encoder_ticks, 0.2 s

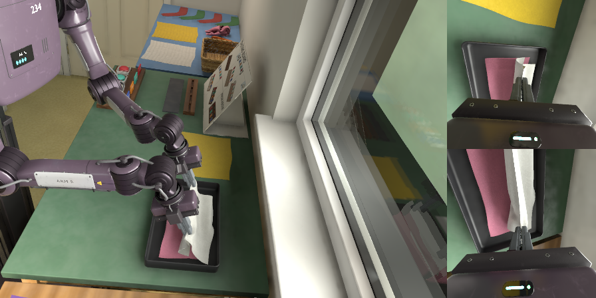R joints 17 -4 -14 84 -3 -78 -88, 599 -84 89, 37 10 -92, 89 25 38, 2. L joints 17 7 -38 91 34 -85 -71, 551 89 90, 38 10 -92, 89 25 39, 2. Torso joints 795. Base. Camera 737 -670 846, -11 78 -61, 95 26 16
2237,2004,1886,3005,2015,1157,1046,2,2240,2123,1612,3078,2436,1083,1243,2,795,0,0,2048

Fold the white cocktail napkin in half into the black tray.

2237,2004,1885,3005,2016,1158,1046,0,2240,2123,1612,3078,2436,1083,1243,0,795,0,0,2048
